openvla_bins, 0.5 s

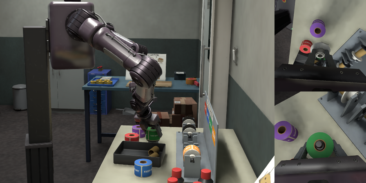R 76 198 1776, 32 72 62, 82 12 -56, 68. L 26 72 1864, 9 99 -13, 97 -5 24, 27. Base. Camera 614, 0 -98 -20

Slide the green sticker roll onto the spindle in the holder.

127 128 128 128 128 128 189 128 128 128 128 128 128 0 128 128 128
